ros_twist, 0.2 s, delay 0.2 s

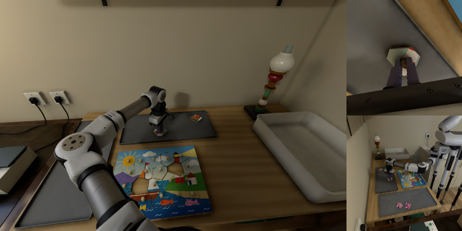R 778 183 26, 0 0 -100, -96 26 0, 11. Base. Camera 255 15 561, 77 14 -62, 18 -98 0

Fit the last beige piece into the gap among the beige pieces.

twist: {linear: {x: -0.043, y: -0.028, z: 0.120}, angular: {x: 0.00, y: 0.00, z: 0.63}}
gripper: {position: 0.000}
cmd_vel: {linear: {x: 0.000, y: 0.000}, angular: {z: 0.00}}
